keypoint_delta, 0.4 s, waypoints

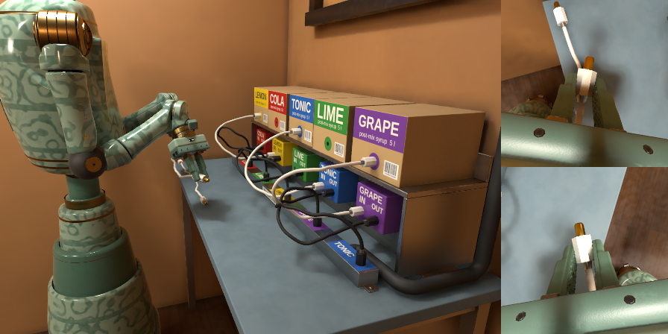R -149 319 984, 38 84 -39, -70 -2 -72, 20. L -294 319 1431, 9 85 52, 98 0 -17, 20. Base. Camera 1253, 0 28 96, 100 1 0

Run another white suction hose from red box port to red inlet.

R503501496486501486513502515 L503500496480499504519499497 B534425500
